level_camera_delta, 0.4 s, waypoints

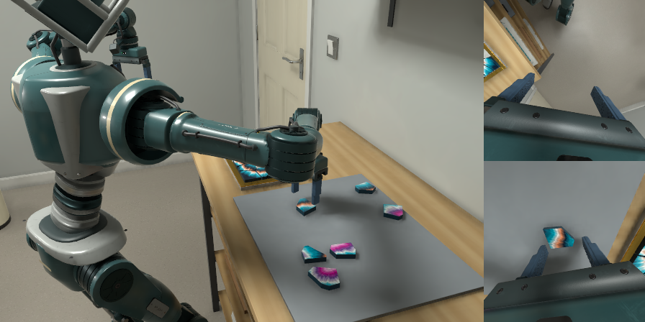R 145 570 930, 0 100 0, -58 0 81, 67. L -375 361 1330, 0 100 0, -89 0 46, 110. Base. Camera 619, -2 45 89, 100 4 0

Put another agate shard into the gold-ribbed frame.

R501502494500495500500 L500500500 B500500500
